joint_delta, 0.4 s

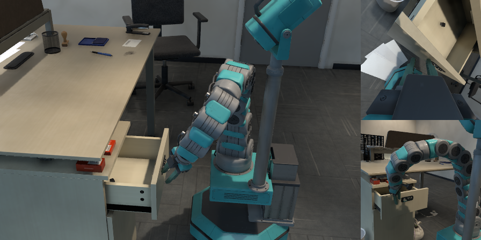R joints -73 6 -3 21 -24 30 42, 308 383 609, 43 -33 -84, 46 -72 52, 29. Torso joints 139. Camera 176 1465 1450, 7 -87 -49, -100 -9 2

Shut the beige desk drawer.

R548532465484422513457501
